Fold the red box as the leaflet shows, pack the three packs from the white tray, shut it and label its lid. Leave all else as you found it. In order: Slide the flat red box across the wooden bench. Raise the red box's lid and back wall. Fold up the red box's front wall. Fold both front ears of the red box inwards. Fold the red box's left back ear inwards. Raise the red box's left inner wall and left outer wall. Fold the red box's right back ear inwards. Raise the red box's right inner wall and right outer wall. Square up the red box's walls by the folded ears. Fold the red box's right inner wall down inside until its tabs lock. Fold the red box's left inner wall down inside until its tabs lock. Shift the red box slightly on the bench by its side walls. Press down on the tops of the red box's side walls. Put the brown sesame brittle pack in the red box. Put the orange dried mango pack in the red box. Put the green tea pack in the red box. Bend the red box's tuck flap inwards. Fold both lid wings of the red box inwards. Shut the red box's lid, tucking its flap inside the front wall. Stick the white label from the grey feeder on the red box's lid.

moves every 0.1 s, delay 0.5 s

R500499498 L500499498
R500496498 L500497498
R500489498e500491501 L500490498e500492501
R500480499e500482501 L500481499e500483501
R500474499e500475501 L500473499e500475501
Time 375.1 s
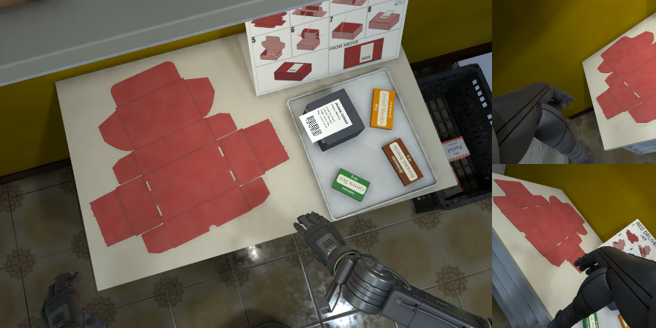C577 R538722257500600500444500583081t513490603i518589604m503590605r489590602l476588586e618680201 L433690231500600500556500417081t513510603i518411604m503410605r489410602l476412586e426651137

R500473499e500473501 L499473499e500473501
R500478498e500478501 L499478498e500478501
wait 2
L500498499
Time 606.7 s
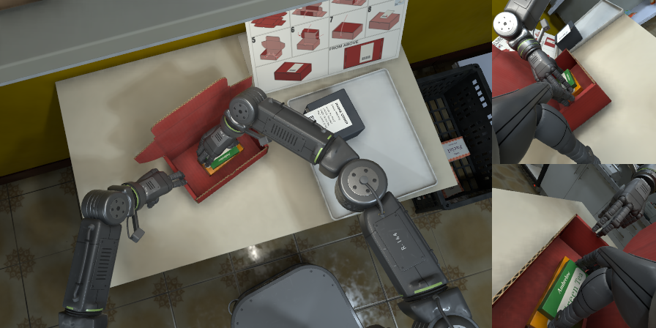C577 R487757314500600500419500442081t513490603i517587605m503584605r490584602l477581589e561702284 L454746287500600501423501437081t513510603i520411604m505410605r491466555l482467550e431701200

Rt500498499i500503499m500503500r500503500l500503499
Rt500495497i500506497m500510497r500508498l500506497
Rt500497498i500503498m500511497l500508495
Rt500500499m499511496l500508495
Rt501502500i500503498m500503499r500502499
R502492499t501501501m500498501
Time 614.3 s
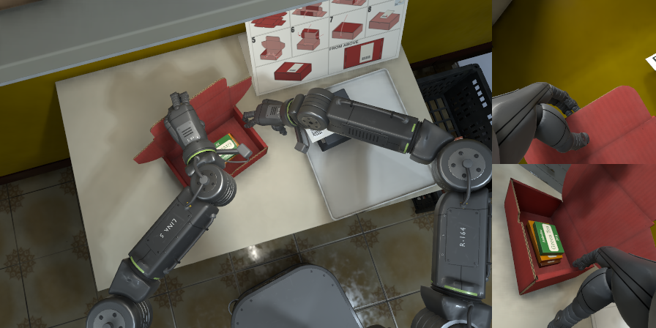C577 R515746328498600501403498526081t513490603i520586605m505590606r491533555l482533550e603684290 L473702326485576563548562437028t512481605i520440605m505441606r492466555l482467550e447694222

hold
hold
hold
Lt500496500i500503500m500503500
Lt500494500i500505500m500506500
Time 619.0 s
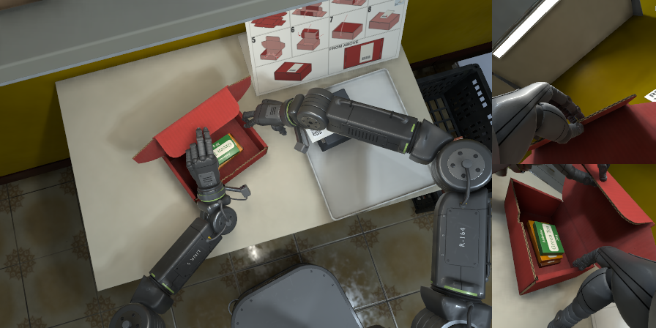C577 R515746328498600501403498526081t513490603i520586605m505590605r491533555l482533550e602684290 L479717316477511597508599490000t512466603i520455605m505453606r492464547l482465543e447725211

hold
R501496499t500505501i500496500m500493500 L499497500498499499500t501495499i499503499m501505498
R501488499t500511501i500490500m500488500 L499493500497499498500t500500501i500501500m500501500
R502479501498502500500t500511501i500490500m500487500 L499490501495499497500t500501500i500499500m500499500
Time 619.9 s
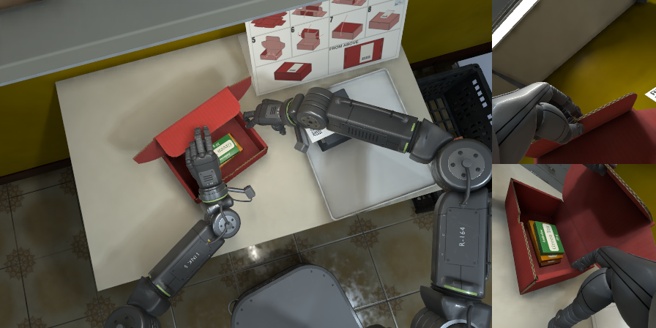C577 R515744329499600500403499526071t513497605i519579607m505581605r491533555l482533550e603683290 L479714316476520595513598483001t512468604i520455605m504454606r492464547l482465543e445723211

R512490513490513510500t500503500i500495500m500496500 L502491482498499497500t501511500r500502506l500502504e492494494
R513492513491513510500t500499500i500499500m500499500 L502490466498500496500m502494500
R513492512491513510500t500509499i500494499m500495499r500501499l501500499e512504497 L495492457497500491500i499498501r500500503
R513492512491513510500t500501500i500498500m500499500r500501500l501500500 L484495455495500485500r500500502l500500501
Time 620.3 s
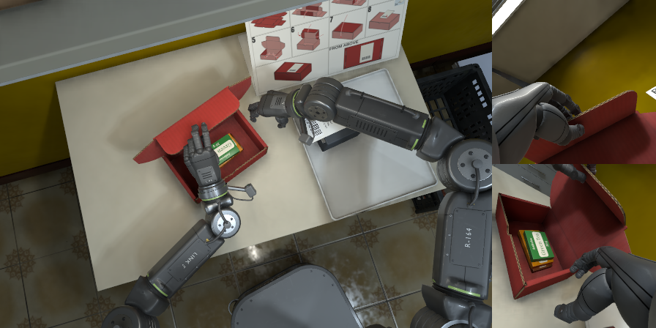C577 R517736331493600493406495534044t513511605i520568606m505567605r491533555l482533550e607683289 L479711316476526594517596477006t512470604i520451605m503451605r492464547l482465543e445721211

R513492512490513510500t500506499i500496499m500497499 L475499461494501481500l501500501
R512493512490513510500t500499500i500501500m500501500r500500501 L469502467494501479500r500500502l501500501e478497464
R512493512490513510500t500499500 L467504472494501478500l500500501e480494465
R511493512491513510500m500502501 L466505474493500478500l500500502
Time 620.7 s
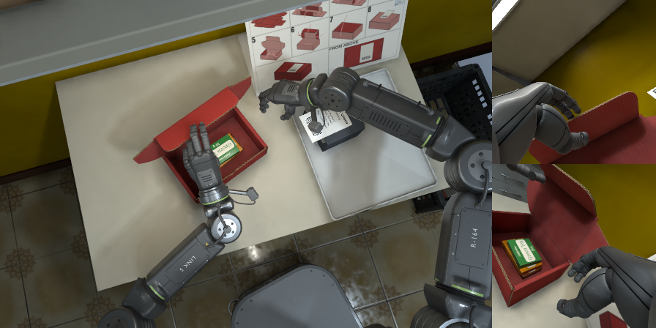C577 R521733335480597484413490548035t513515605i520563606m505562605r491533555l482533550e611685289 L480708310477530593521594475030t512481604i520439605m505439605r492466553l482467547e441720207

R509492512491513510500 L466505475493500477500
R507492511491514510500 L466505475493500477500
R504492511490514511500 L465505475493500477500
R500492510490513511500 L465505475493501478500e486484460
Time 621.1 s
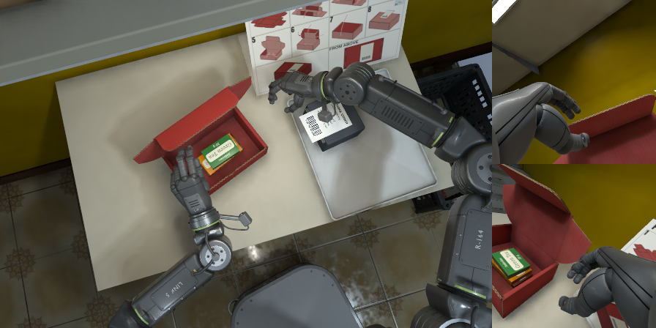C577 R524731339468592478421487560027t513520604i519559605m505560604r491534555l482533550e614686288 L474708299484538591537588469031t512482604i520439606m505439605r492466554l482467548e435720199

R497492509490513511500 L466505476493501478500e487482460
R494491509491513510500 L466505478493500478500e489481462
R490491509491513510500 L468506484493500478500
R487491508491513510500 L471507492493500478500
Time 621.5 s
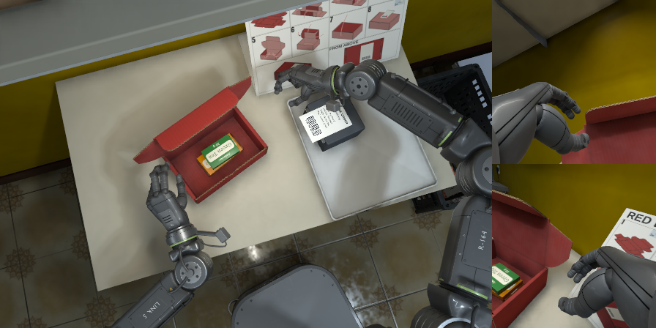C577 R527728344453585474434486574031t513518604i520561605m505561605r492534556l482533550e618688287 L462710290497549587560571462031t512482604i520439606m505439605r492466555l482467550e428716183

R485491508490513510500 L474508503493501478500
R484491508490514510500 L477508512493501477500
R484491508490514510500 L479508521494500477500
R484491507491513510500 L482508527494500478500
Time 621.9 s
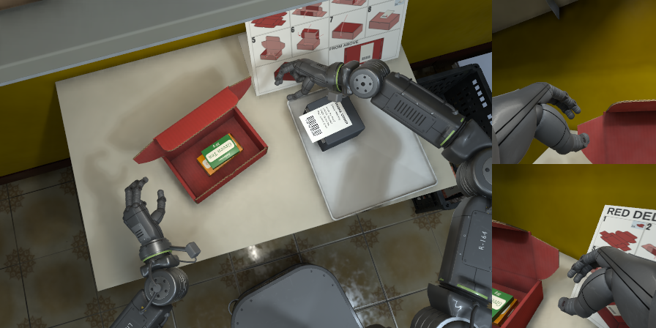C577 R526726347441576473446488583031t513518604i520561605m505561605r492534556l482533550e618689287 L452712283509554584573553458031t512482604i520439606m505439605r492466555l482467550e425712173

R485491506492512510500 L483509529494500480500
R487492505493511509500 L486508528494501482500
R491494503495507506500 L491505519496500488500
R496496501497504503500 L496502510498500493500
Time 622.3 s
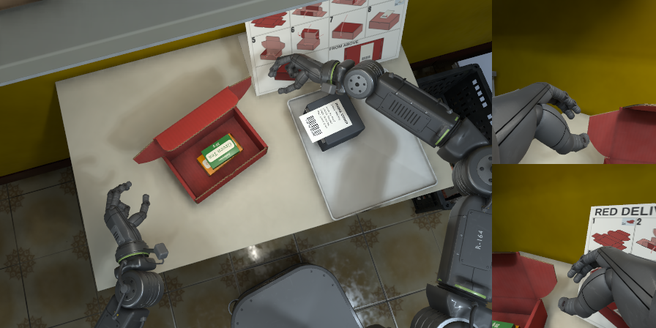C577 R520722350428565475462493592031t513518604i520561605m505561605r492534556l482533550e614687288 L443715284526556579584527453031t512482604i520439606m505439605r492466555l482467550e424709169

hold
hold
hold
hold
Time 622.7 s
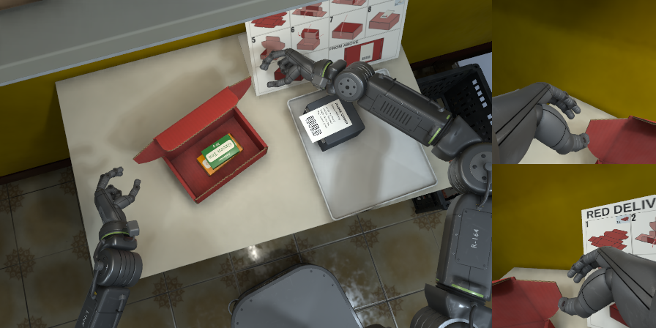C577 R515719353419555480475499597031t513518604i520561605m505561605r492534556l482533550e611685289 L438718293539554575588504452031t512482604i520439606m505439605r492466555l482467550e425709176

R500500499
hold
L502499498
Le500497502
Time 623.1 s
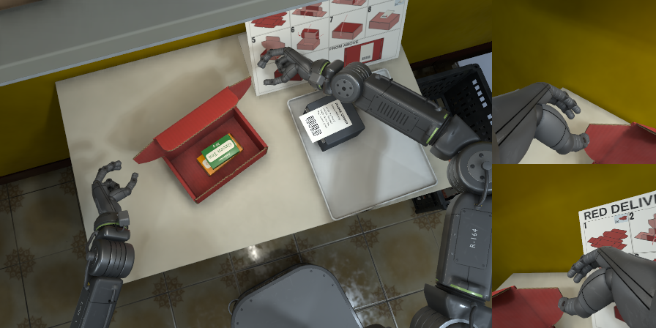C577 R514719353417553480477500597031t513518604i520561605m505561605r492534556l482533550e611685289 L437719294541553574588499452031t512482604i520439606m505439605r492466555l482467550e425709177

hold
hold
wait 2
R492504498500499500500 L503504506
R484508498500498500500 L507509514500501500500
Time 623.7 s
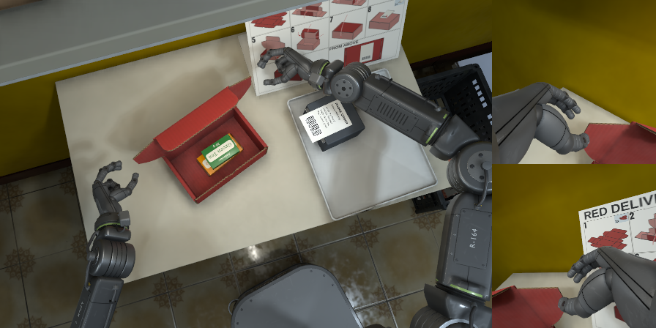C577 R514719353418553480477500597031t513518604i520561605m505561605r492534556l482533550e611685289 L438719294541553574588500452031t512482604i520439606m505439605r492466555l482467550e425708177

R477513497e478507505 L510514520
R476515496 L512515521
R478513495 L512513519
R483510494 L510510515
R489506495 L507506509
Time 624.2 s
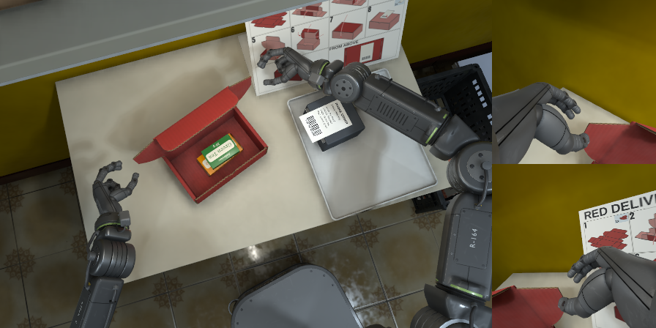C577 R514719353418553480477500597031t513518604i520561605m505561605r492534556l482533550e610685289 L438719295541553574588500452031t512482604i520439606m505439605r492466555l482467550e425708177

hold
hold
hold
hold
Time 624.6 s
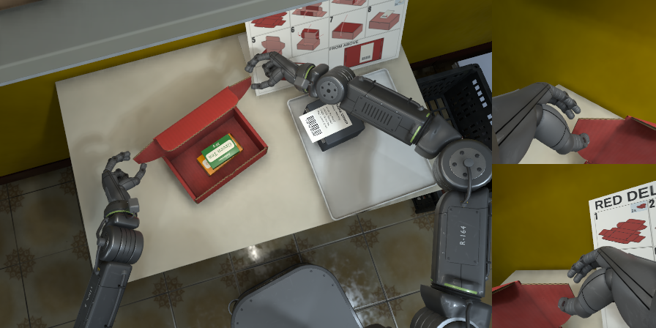C577 R505724352418553479475500597031t513518604i520561605m505561605r492534556l482533550e603687290 L441724302542553574587499451031t512482604i520439606m505439605r492466555l482467550e428712186

hold
hold
hold
hold
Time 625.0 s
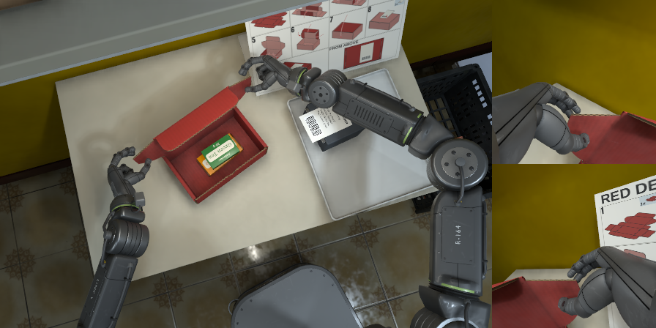C577 R503726351418553479475500597031t513518604i520561605m505561605r492534556l482533550e602687291 L442725304542553574587499451031t512482604i520439606m505439605r492466555l482467550e428713187

Rt500505500i500496500m500495500 Lt500496501i500506500m500505500
hold
R500499499i500496500m500495500 Li500507500m500505500
Rt500504500i500496500m500495500 Lt500495500i500507500m500505500
Rt500503500i500496500m500495500 Lt500495500i500507500m500505500
Rt500503500i500496500m500495500 Lt500495500i500507500m500505500
Rt500503500i500496500m500495500 Lt500495500i500507500m500506500
Rt500504500i500496500m500495500 Lt500494500i500507500m500506500
Rt500504500i500496500m500495500 Lt500494500i500506499m500506500
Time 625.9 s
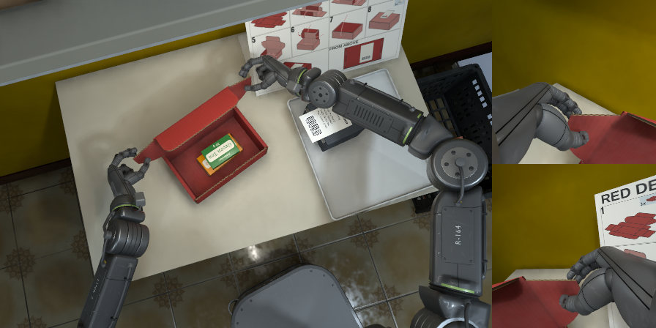C577 R503726351418553479475500597022t513522604i520557605m505557605r492534556l482533550e602687291 L442725304542553574587499451022t512479605i520444606m505444605r492466555l482467550e428713187

Rt500504500i500495500m500494500 Lt500494500m500506500
Rt500504500i500495500m500494500 Lt500497499m500502499
Rt500499500i500495500 Lt501490496i499506498m500504497r500500499l500500499
Ri500495500m500499499 Lt502482492i497509496m499507495r500500497l500500498
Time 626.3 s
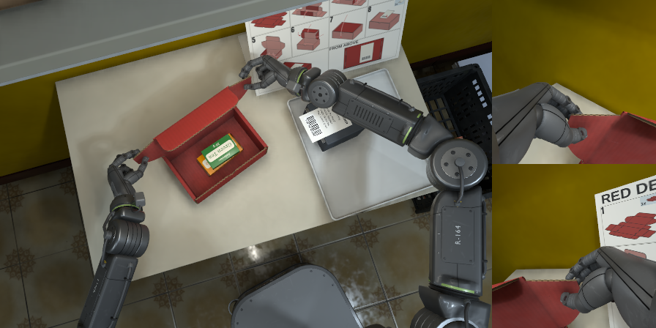C577 R503726351418553479475500597013t513526604i520552605m505550605r492534556l482533550e601687291 L442725304542553574587499451008t513473605i520453606m505451606r492466555l482467550e428713187

Rt500506498i500499499m500497498 Lt503477489i497512495m499510494l501500498
Rt501516495i499496497m499494496r500500498l500500498 Lt503478490l501500498
Rt502523491i498493496m499490495 Lr500500498l501499498
Rt503522491i498493497m499488494r500500497 Lr500500498
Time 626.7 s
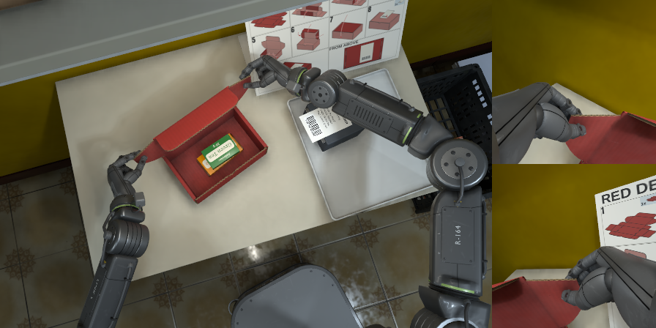C577 R503726351418553479475500597005t513529605i520547605m505545606r492534556l482533550e601687291 L442725304542553574587499451001t512470605i520457606m506455606r492466555l482467550e428713187

Rm499488493l501500498e502512500 Lr500500498l500500498
Rt503519492m499487493r500500498e503520501
R501499499500500500500i499493497r500500498l501500498e504526500 Lt503478490r499500498l500500498e500500501
Rr500500498l500500498e503528499
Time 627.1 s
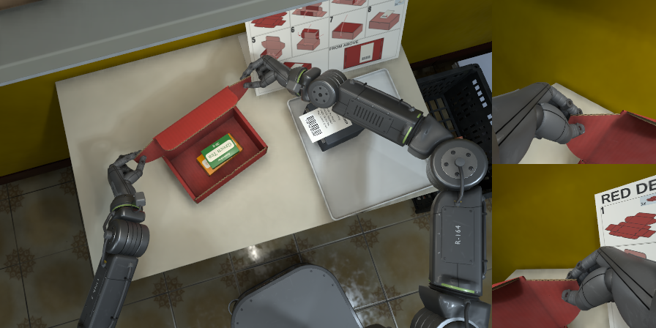C577 R503726351418553479475500597000t513531604i519543604m505544606r492534555l482533549e601687291 L442725304542553574587499451000t513468604i523459605m506456605r492466553l483467548e428713187

Re501530499 Li493511494r500500498l500499498
Rr500500498l500500498e499534498
Re497536497
Re495538495 Lt504478490r500499499l500499499
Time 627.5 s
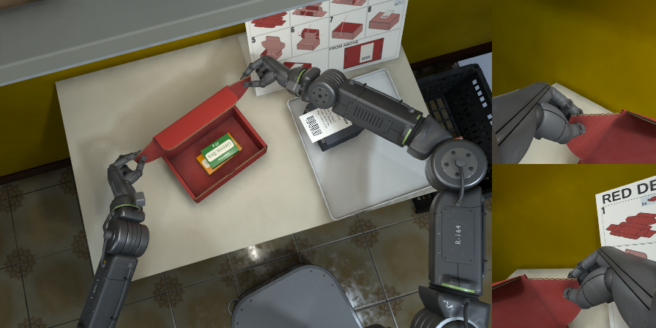C577 R503726351418553479475500597000t512532604i519542604m507544606r492534552l483533547e603692291 L442725304542553574587499451000t513468604i523459605m506456605r492466550l482467545e428713187

Rr500501498l500501499e492538494
Re489537493
Re486537492
Re482536491 Li493512494r499499499
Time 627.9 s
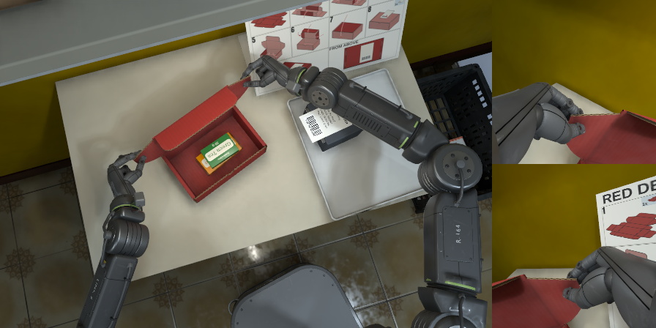C577 R503725351418553478474500597000t513532604i519542604m507543606r492533550l482533545e603702290 L442725304542553574587499451000t513468604i523459605m506456605r492466548l482466543e428713187

R502500499500501501500e482534490 L501499498500499500500
R504500496500504501500t503520492r500501499l500501499e491526491 L503500496501496500500
R506500493500508502500 L506500493502493499500
R508499488500512504500 L510500490504488499500
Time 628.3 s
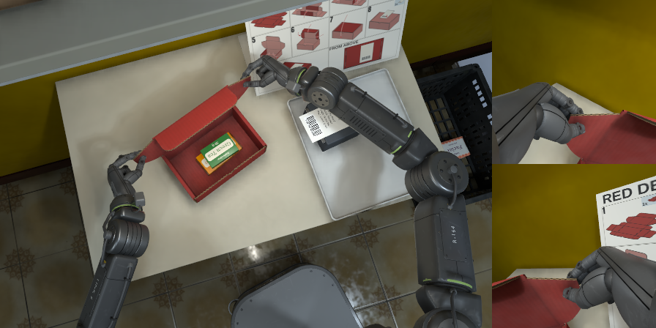C577 R503725351418553478475500597000t513532604i519542604m507543606r492534548l482534544e602711289 L442725304542553574587499451000t513468604i523459605m506456605r492465548l482465543e428713187

R508500483499516506500 L514500488506485498500t505478490
R507500478499518507500m496487492r499501500 L518500488507481498500
R505500475500520508500 L521500489508480497500
R501500473500522509500 L525500492509478498500e516522520
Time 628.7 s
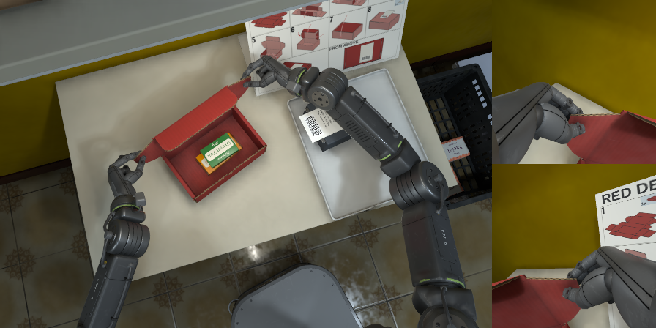C577 R503726350418553480477500597000t513532604i519542604m508543606r492535547l482535543e598723285 L443725304540553575588499453000t513468604i522459605m506455605r491464547l482465543e428713187

R497500473501522510500 L526500495509479498500
R494499477501518509500t504518492 L524500499508482499500t506479490i493514493
R494499483501514507500 L530493506508490500500e536541527
R494499486501511505500t503520491m497489494 L523494505507491500500e570579520
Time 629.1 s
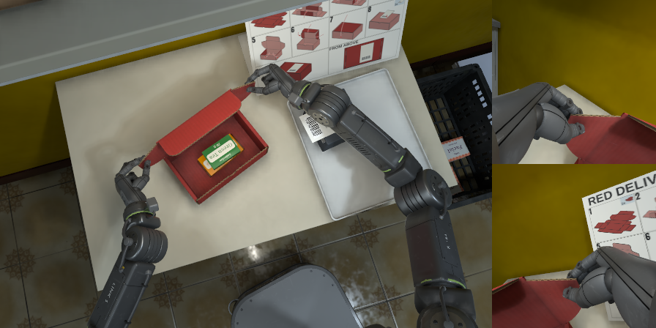C577 R506726346413548495494500600000t513532604i519542604m507544606r492536547l482535543e604730281 L446726300527548584595500469000t512467604i522459605m506455605r491464547l482465543e431720187

R493500487501509504500 L512501501504490499500e582585514
R491500486501509504500 L503507498503486499500i493516492m499506498e577567510
R488500483501512506500 L506509500504483500500e575546514
R485501481502516507500 L514506505506481500500e574532520
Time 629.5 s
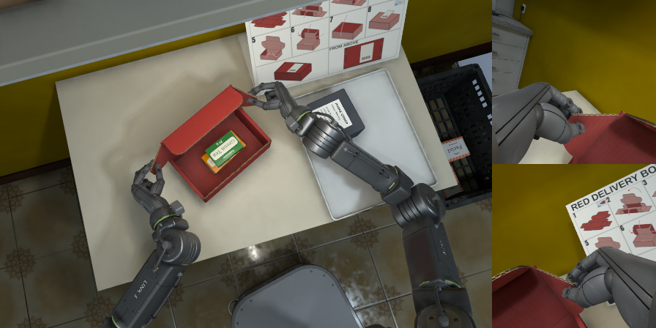C577 R506726340410540516517500598000t514531604i519543604m507542605r491536547l482535543e602740274 L452725299509539592600500491000t513467604i522458605m506455604r491464547l482465543e437727194

R484501482502517507500t500520491 L518503508507482501500e568521522
R484500484503515506500 L518502509506484501500e555511520
R485500488502511505500 L515501508505489501500e539504516
R487500490502507503500 L512501506503493501500e527502511
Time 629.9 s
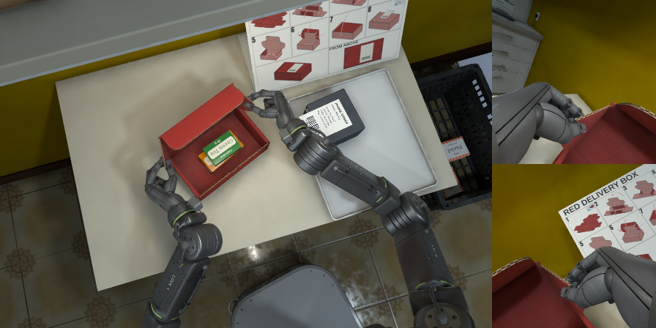C577 R505725337410536526528499596000t516531604i519543604m507543605r491536547l482535543e598744271 L457724300501535594600500499000t514468604i522457606m506457603r491464547l482465543e455746198

R492502490t498521491 L511502502e519503504
R498505487500499500500 L511505497500500500500t502479491i494518492e516505498
R503509483499497499500 L514509490498502499500e516509491
R507514479498496497500 L516514485497503499500e517512486
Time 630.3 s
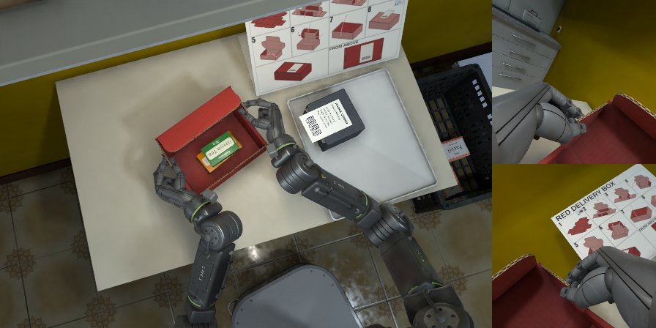C577 R502726333416528546548500588001t516531604i520544605m508544605r491536547l482535543e586751264 L460725302479528594598500522000t515468604i521456606m506456604r491464547l482465543e479755205

R510520478497496496500 L517520482495504499500e516514481
R511526479496495495500t498520491e519512485 L516525482494504499500t501479491i493520491
R511530482496494494500i498490495m496485492e521510486 L513529483493505498500
R510533485496493493500e523508489 L510532485493506498500
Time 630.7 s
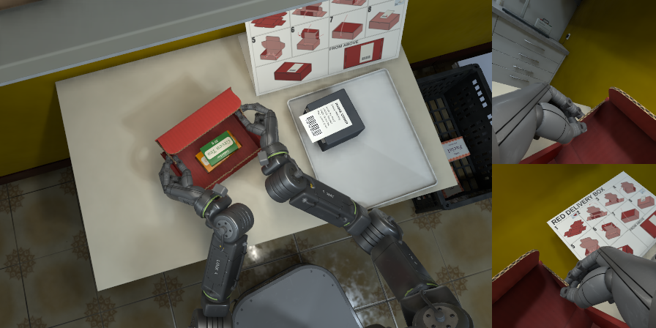C577 R501726331418527551553499585001t516531604i520544605m508545605r491536547l482535543e585753262 L462726301473527593596500528001t516468604i522454607m506454605r491464547l482465543e485757205

R509532490496492493500t501518492i497489495 L506531488492508498500e507511476
R506529494496492494500m498487492 L503528492493508498500e511510479
R503520497m499488493 L502520496e510506486
L501512499497504499500e506503493
